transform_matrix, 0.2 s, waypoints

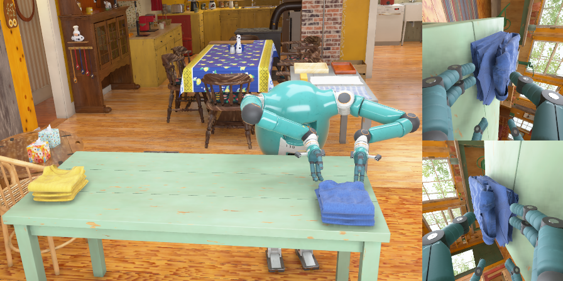R 589 -21 865, 93 -3 -37, -37 1 -93, 52, tips 0 -35 146, 12 34 147, -12 34 147. L 619 136 856, 86 -34 -38, 36 -15 92, 52, tips 0 35 145, 12 -34 146, -12 -34 147. Base. Camera 2243 -514 1661, -94 3 -35, 5 100 -4
right matrix: -0.033 -0.366 0.930 0.589 -0.999 0.011 -0.031 -0.021 0.001 -0.930 -0.366 0.865; gripper: 0.052; thumb: 0.000 -0.035 0.146; index: 0.012 0.034 0.147; middle: -0.012 0.034 0.147
left matrix: 0.370 0.355 0.858 0.619 0.929 -0.146 -0.340 0.136 0.004 0.923 -0.384 0.856; gripper: 0.052; thumb: 0.000 0.035 0.145; index: 0.012 -0.034 0.146; middle: -0.012 -0.034 0.147
base: 0.000 0.000 0.000

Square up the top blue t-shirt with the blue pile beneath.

right matrix: -0.016 -0.371 0.928 0.590 -1.000 -0.002 -0.017 -0.024 0.008 -0.929 -0.371 0.866; gripper: 0.053; thumb: 0.000 -0.036 0.146
left matrix: 0.386 0.359 0.850 0.620 0.922 -0.157 -0.353 0.138 0.006 0.920 -0.392 0.857
